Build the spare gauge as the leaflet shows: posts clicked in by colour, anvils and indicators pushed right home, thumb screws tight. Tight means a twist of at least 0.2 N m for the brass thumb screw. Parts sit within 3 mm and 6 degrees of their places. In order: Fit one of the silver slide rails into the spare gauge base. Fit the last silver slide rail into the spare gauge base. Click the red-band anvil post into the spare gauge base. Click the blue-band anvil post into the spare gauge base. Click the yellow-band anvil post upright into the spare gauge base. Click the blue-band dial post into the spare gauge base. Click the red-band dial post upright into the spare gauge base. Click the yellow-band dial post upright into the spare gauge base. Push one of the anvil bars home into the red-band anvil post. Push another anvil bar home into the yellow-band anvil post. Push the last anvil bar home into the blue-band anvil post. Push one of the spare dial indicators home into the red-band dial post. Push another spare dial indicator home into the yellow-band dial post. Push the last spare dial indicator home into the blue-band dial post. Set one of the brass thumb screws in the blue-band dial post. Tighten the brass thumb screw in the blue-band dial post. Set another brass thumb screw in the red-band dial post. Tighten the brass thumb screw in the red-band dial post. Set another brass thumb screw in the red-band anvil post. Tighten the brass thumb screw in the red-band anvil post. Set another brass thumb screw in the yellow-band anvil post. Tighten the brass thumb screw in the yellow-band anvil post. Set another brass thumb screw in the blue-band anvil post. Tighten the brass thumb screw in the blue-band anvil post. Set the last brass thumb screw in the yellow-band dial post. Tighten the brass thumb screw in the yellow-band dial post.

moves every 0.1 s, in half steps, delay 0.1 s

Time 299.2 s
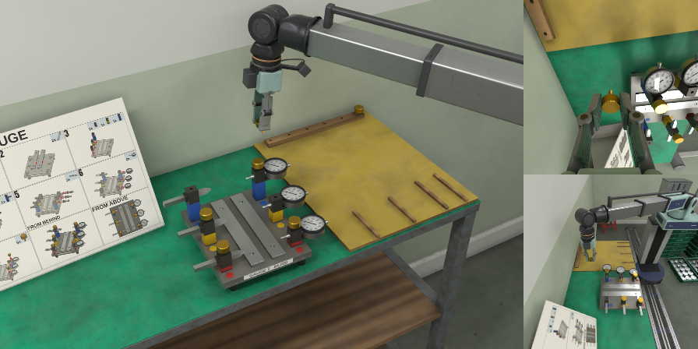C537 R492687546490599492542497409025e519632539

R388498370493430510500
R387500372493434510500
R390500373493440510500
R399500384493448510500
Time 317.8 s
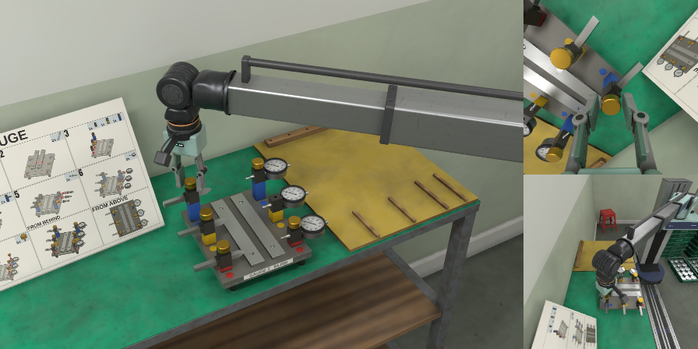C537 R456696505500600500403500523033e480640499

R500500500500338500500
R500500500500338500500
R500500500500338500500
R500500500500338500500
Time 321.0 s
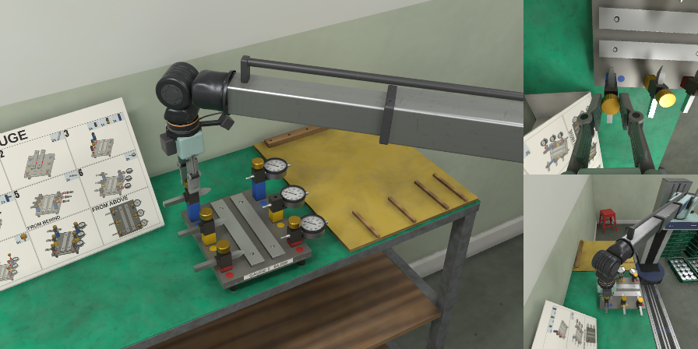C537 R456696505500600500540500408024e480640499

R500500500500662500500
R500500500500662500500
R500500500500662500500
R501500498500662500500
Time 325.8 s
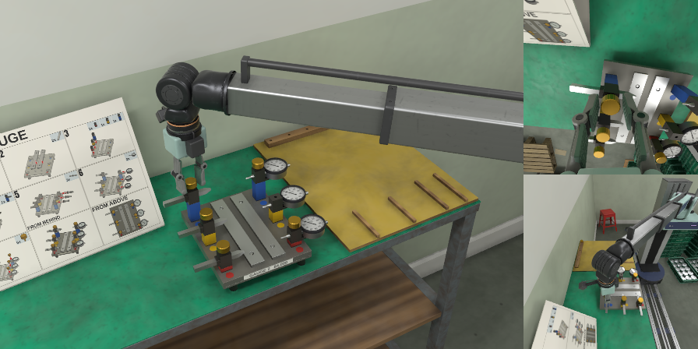C537 R456696505500600500573500569033e480640499

R500500500500468500500
R500500500500546500500
R500500500500602500500
R500500500500636500500
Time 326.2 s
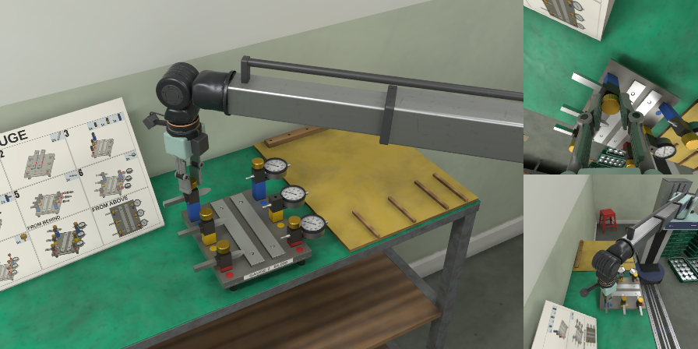C537 R456696505500600500560500580024e480640499

R500500500500648500500
R500500500500652500500
R500500500500652500500
R500500500500654500500
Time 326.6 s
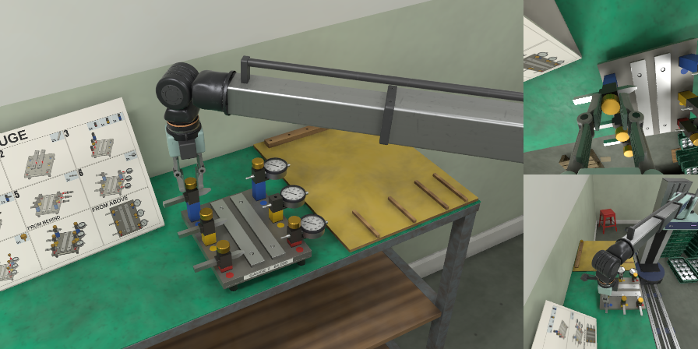C537 R456696505500600500599500512024e480640499

R500500500500654500500
R500500500500654500500
R500500500500654500500
R500500500500654500500
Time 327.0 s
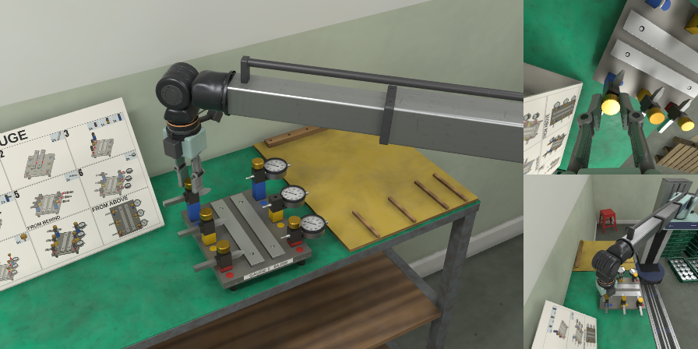C537 R456696505500600500575500433024e480640499

R500500500500654500500
R500500500500652500500
R500500500500652500500
R500500500500654500500
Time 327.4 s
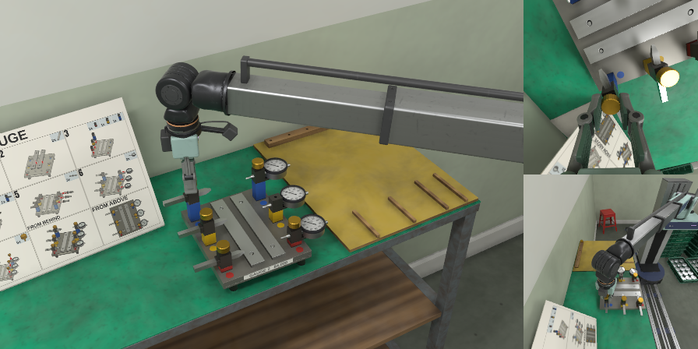C537 R456696505500600500500500400024e480640499

R500500500500654500500
R500500500500654500500
R501500498500654500500
R501500498500654500500
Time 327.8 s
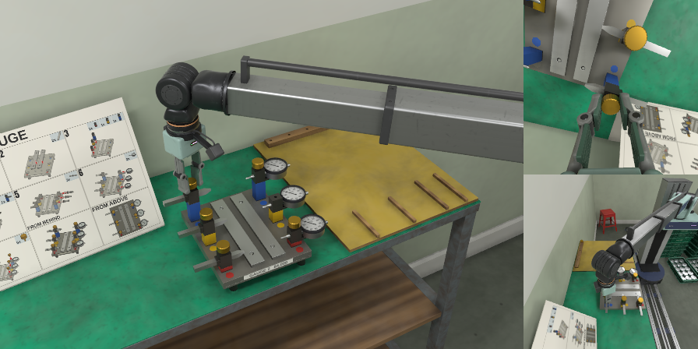C537 R456696505500600500425500434024e480640499

R501500498500654500500
R501500498500654500500
R500500500500646500500
R500500500500606500500
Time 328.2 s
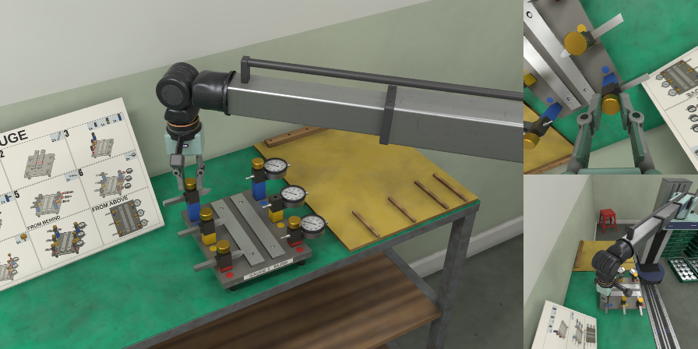C537 R456696505500600500401500513024e480640499

R500500500500562500500
hold
hold
hold
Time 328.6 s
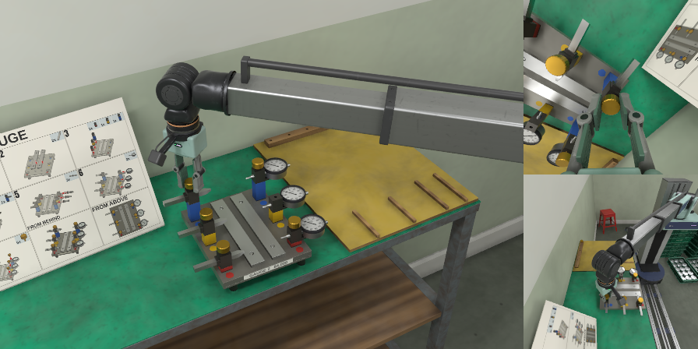C537 R456696505500600500411500546024e480641499

hold
R500500500500502500512
hold
hold
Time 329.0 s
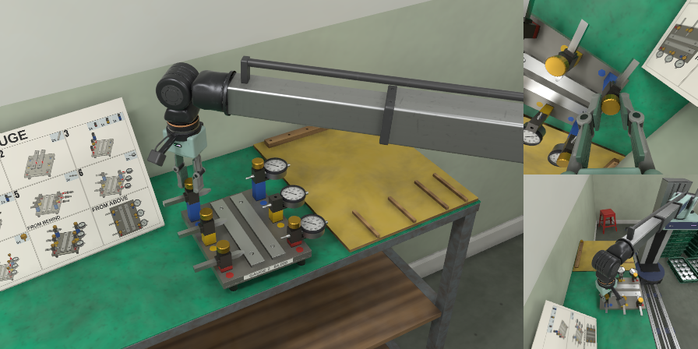C537 R456696505500600500412500547030e480641499

hold
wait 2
R502470501
R507444508500498500500
R535428538502492501500
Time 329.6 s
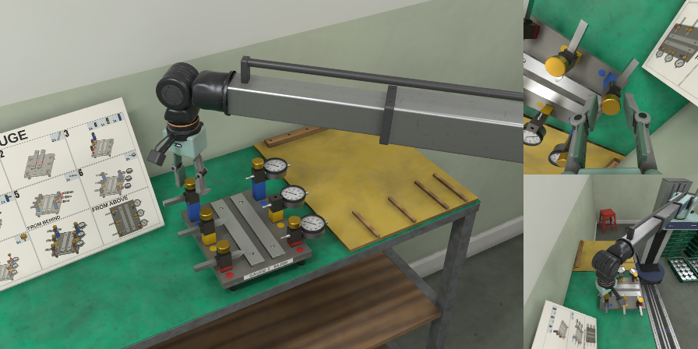C537 R456696505500600500412500548036e480640499

R568436573504486502504
R598460604504480502500
R613478619505476502500
R622492628505474502500
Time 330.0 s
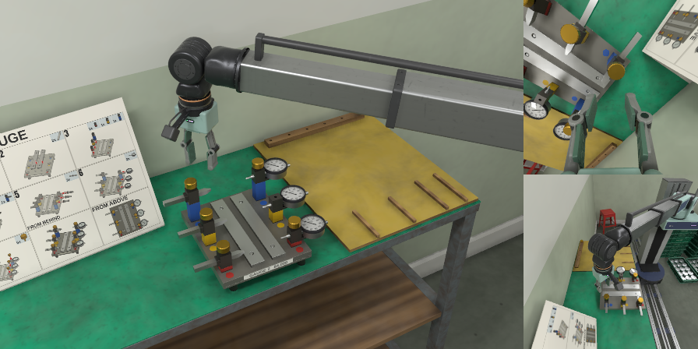C537 R464686514499600501409499542040e489631506

R622498632508472501500
R624500633508472501500
R622500632508470501500
R623500631508470501500
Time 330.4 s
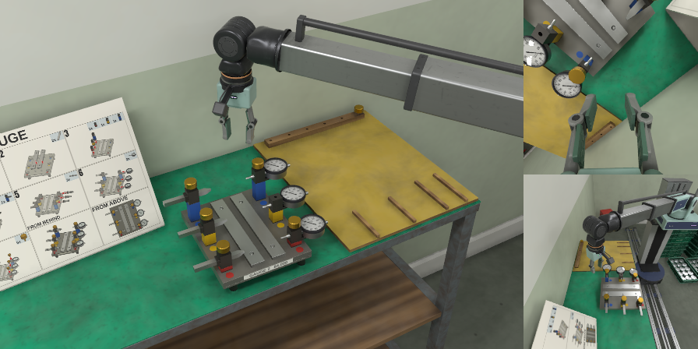C537 R484684535497600505404496528040e508630522

R622500632508468501500
R624500633511468500500
R624500633511466500500
R624500633512466499500
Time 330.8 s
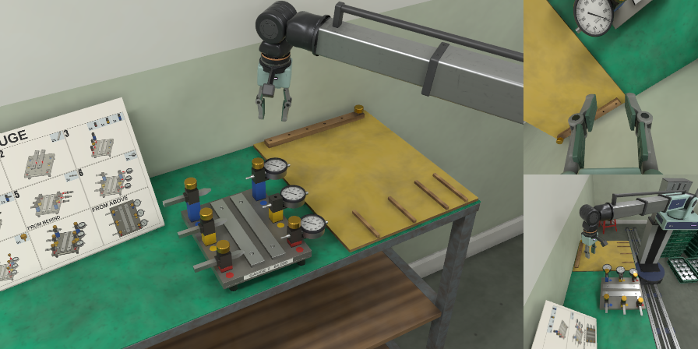C537 R503685556495600508401494511040e528630539

R622500632510466498500
R623500631510468498500
R623500631509468500500
R625500631511468500500
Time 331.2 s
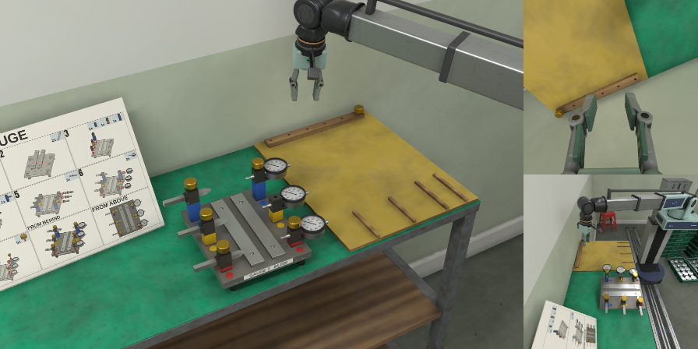C537 R523685577494599513401495492040e547631555

R624500633512468499500
R622506632512470499500
R619518629510472498500
R611548618510474498500
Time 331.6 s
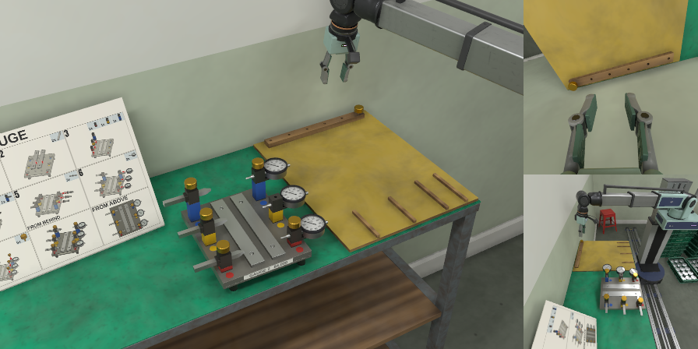C537 R543685598491598517404495474040e566631572

R596582603508476497500
R570608573508478497500
R543618546508482497500
R521606521505488498500
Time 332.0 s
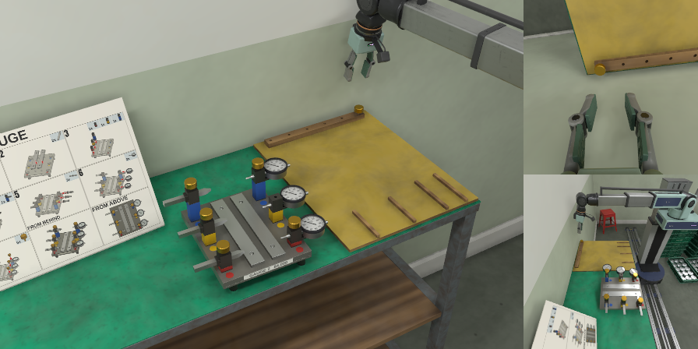C537 R559695616489597520408498460040e581641585

R509586509503492497500
R505554504503496499500
R502530501
hold
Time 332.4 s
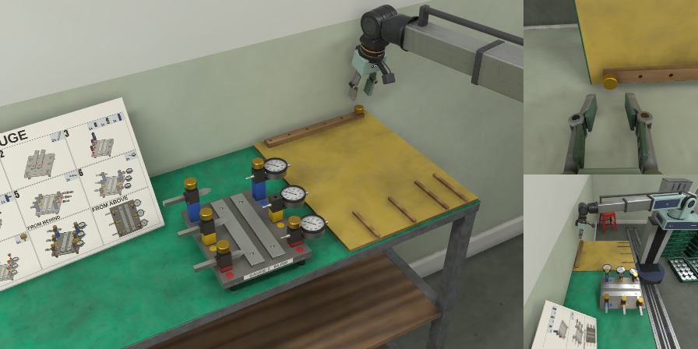C537 R562710619489597521411500455040e583654587

hold
hold
hold
R500520500500502500500
R500540500500504500500
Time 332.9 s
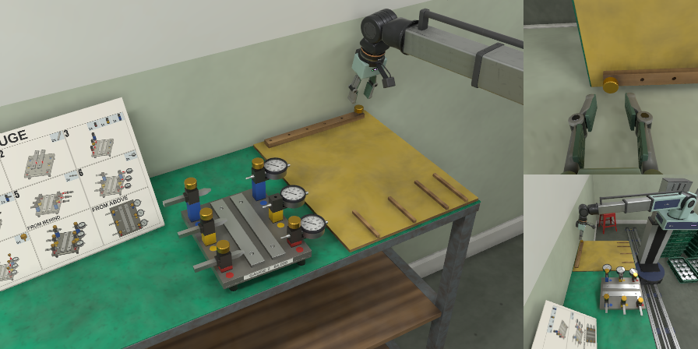C537 R562712619489597522411500455040e584656587

R499556502
R499558502500504500500
R500542500
hold
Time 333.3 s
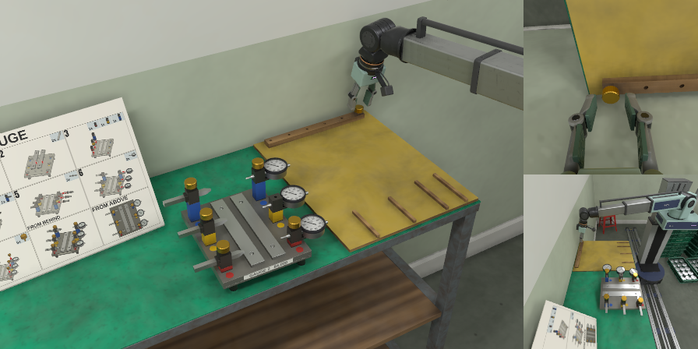C537 R562719619489597522410500456040e583662587

hold
R500502500500500500460
R500500500
hold
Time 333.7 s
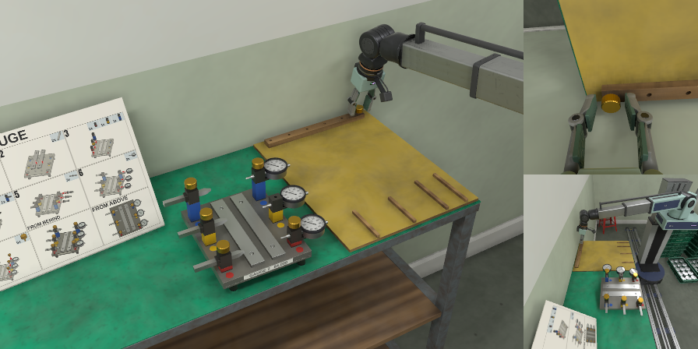C537 R562722619490597522410500457040e583665587

hold
hold
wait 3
R500472500
R500440500498496499500
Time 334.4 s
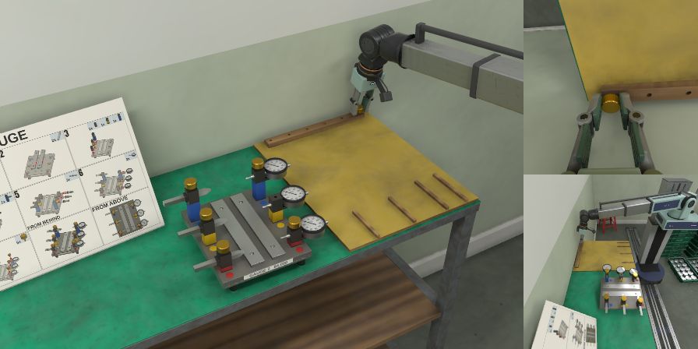C537 R562722619490597522410500457025e583665587

R497398497497482497500
R495370491496468494500
R484356468495452491500
R470358440496442489500
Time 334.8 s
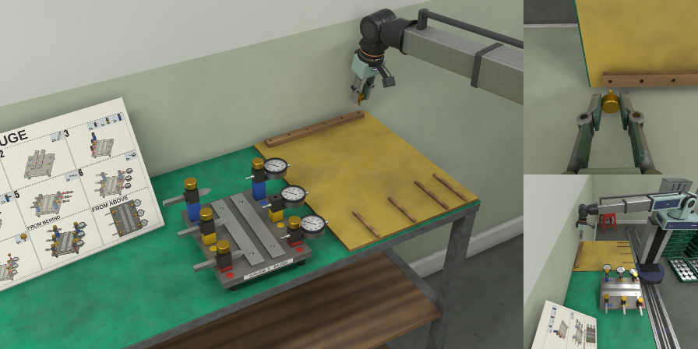C537 R562709618489597520413501450025e583653587

R451386405494434489500
R435422376493430490500
R424458358493426490500
R419482349493422492500
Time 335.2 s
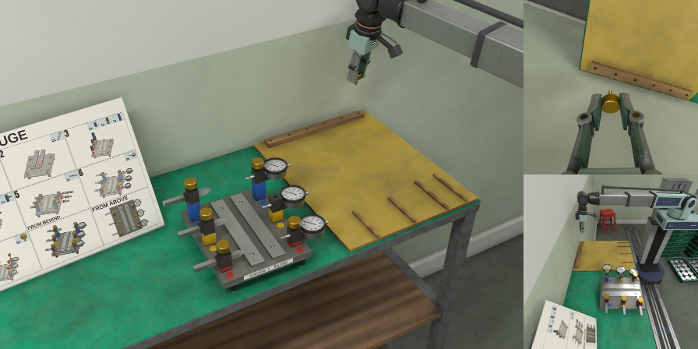C537 R555689606489598514435504424025e578635579

R419494345492420494500
R419500345491418496500
R419500345492416499500
R417500344492416499500
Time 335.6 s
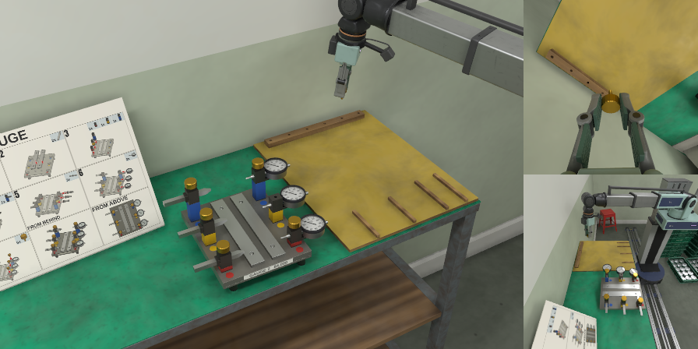C537 R542687582489599505474502404025e567633562

R417500344493416501500
R417500344492416503500
R419498345493418506500
R418498342492418507500
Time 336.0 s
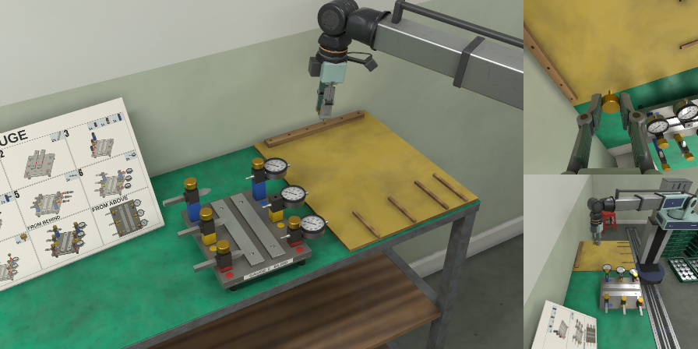C537 R529687557489599496520498402025e555633544

R417498344491422509500
R417500344491424509500
R419502345493430510500
R422506348495436511500
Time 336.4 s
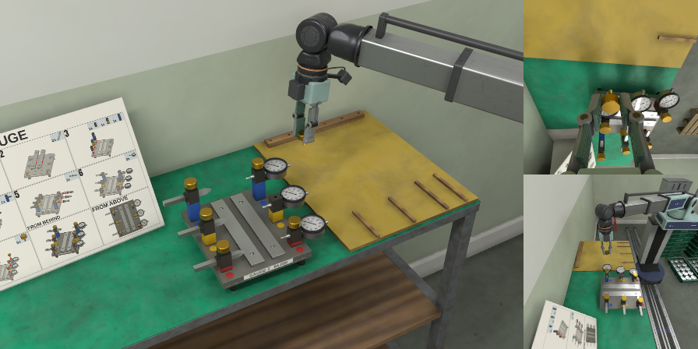C537 R516687532489599487560497420025e544633527

R429516362495444511500
R439528382496454509500
R457542421495468506500
R475548454496480505500
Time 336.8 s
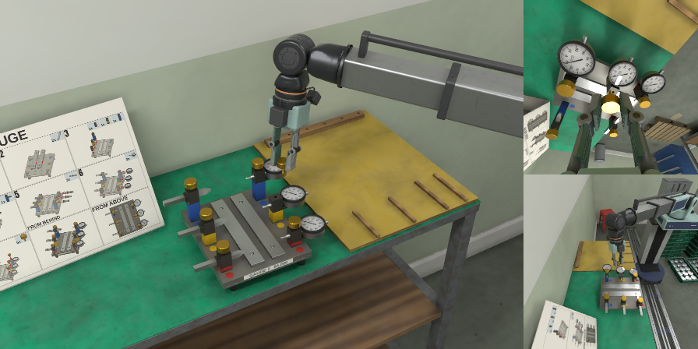C537 R504689509489598481583499445025e533636510

R490540482
R498526495499496502500
hold
hold
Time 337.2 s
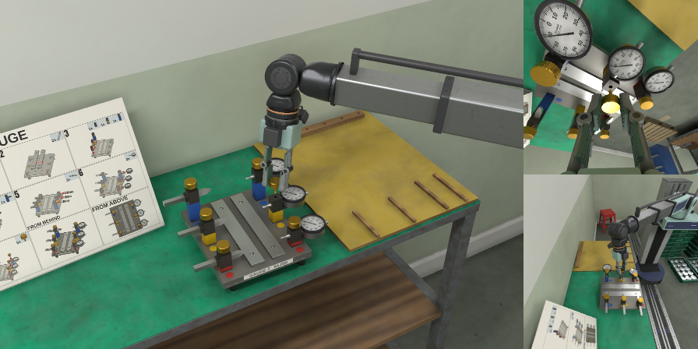C537 R501696503489597478588499452025e530642507

hold
R500508500
R500516500
R500520500
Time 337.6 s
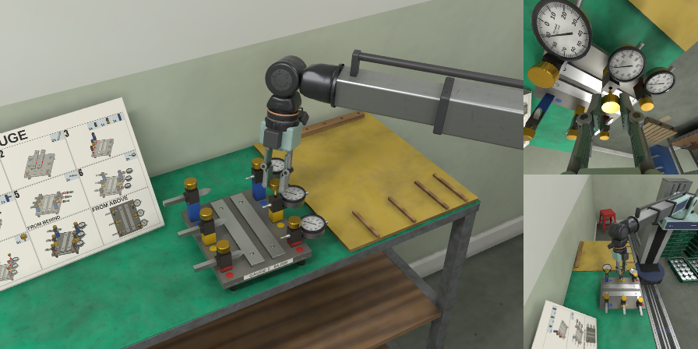C537 R501697503489597479588500452025e531642506

R500520500
R500518500
R500514500
R500510500
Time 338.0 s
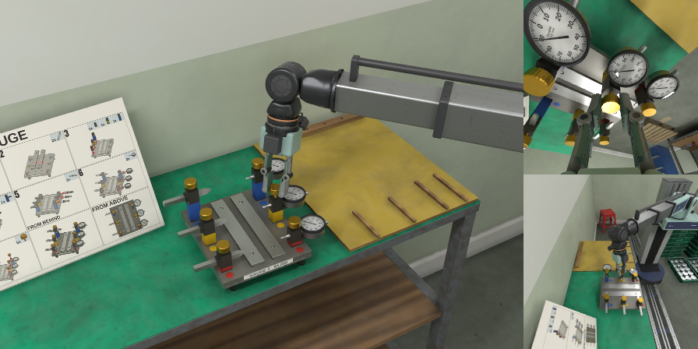C537 R501700503489597479588500452025e531645506

hold
hold
R500502500500546500500
R500502500502594501500
R501502498502632501500
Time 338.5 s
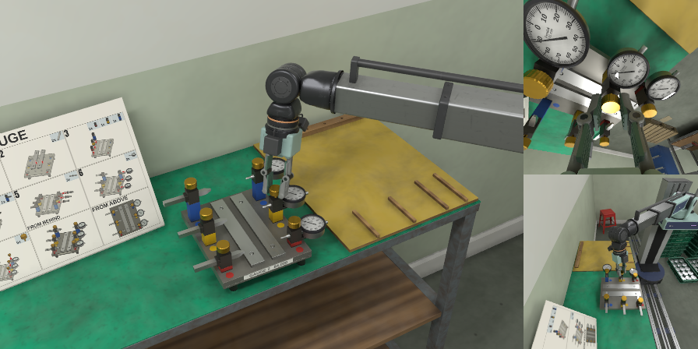C537 R501700503488597479586500449025e531646506

R501502498500646500500
R501502498500650500500
R501502498500652500500
R501502498500654500500
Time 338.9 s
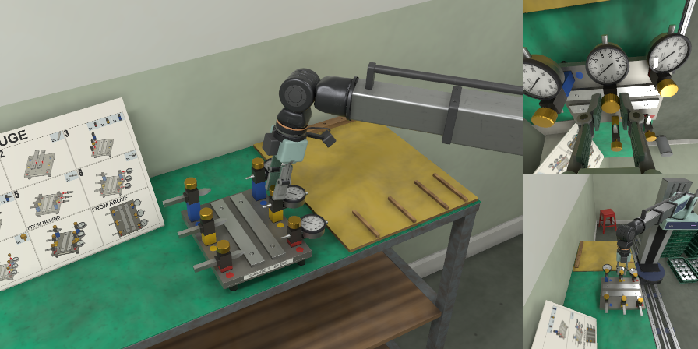C537 R501700503477597493529500404025e538646498

R501502498500652500500
R499502497500652500500
R499502497500652500500
R499502497500652500500
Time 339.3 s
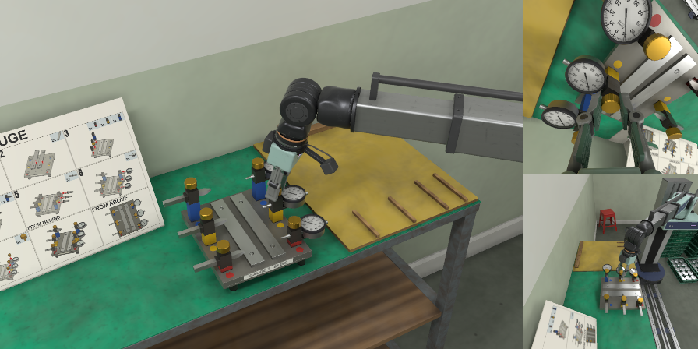C537 R501700502480597513448500415025e537646489

R499502497500652500500
R498502499500652500500
R498502499500652500500
R498502499500652500500
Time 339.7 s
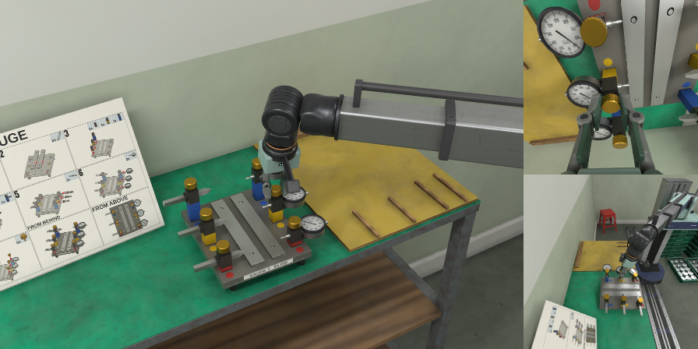C537 R501700502496597524402500482025e527646483

R498502499500652500500
R498502499500654500500
R498502499500654500500
R497502501500652500500
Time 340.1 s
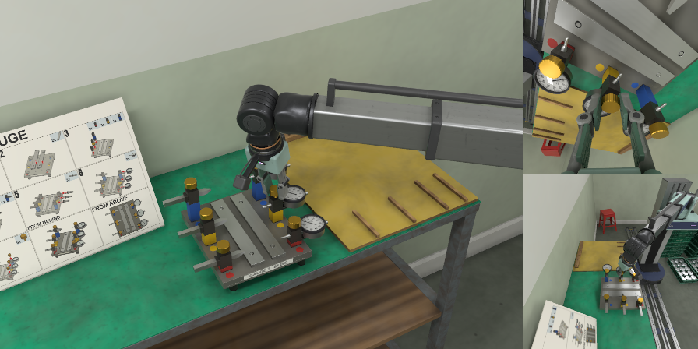C537 R501700502515597519421500561025e516646486

R497502501500644500500
R497502501500604500500
R498502499500560500500
R498502499
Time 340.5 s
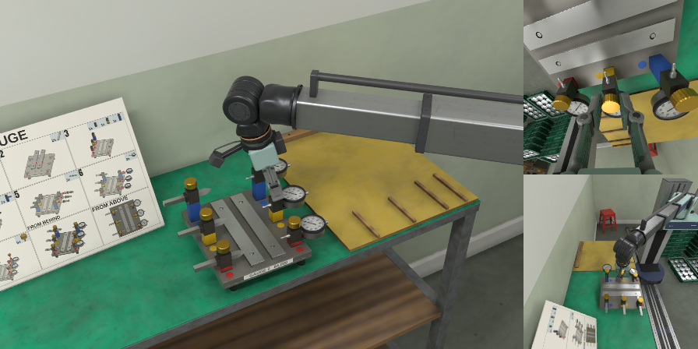C537 R500700503524597503487500599025e511646494

hold
hold
hold
R498502499500486500510
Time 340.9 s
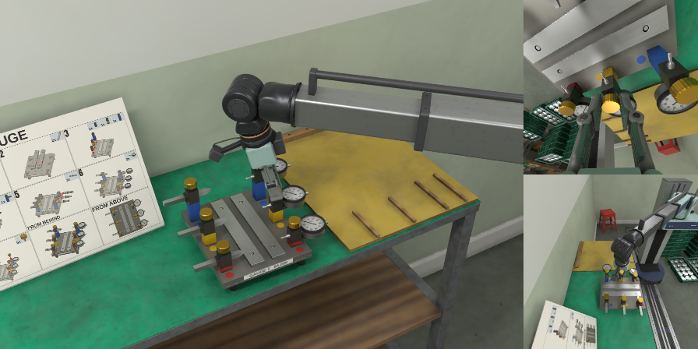C537 R500700503524597501497500600025e510646495

R498502499500468500509
R498502499498426504500
R501500498497388507500
R503498499493360510500
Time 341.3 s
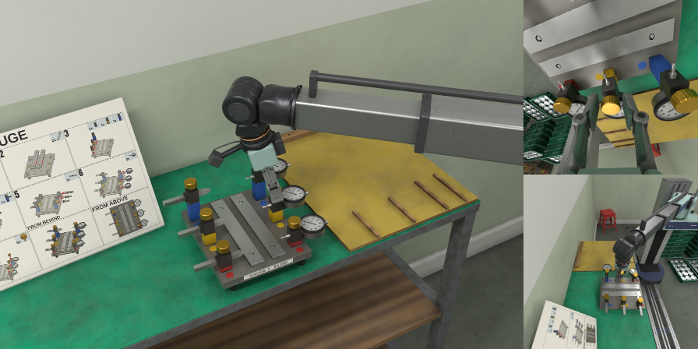C537 R500701503523597506475500597034e511646494

R503500499493348510500
R502500501491344509500
R503500499490342507500
R503500499488342503500
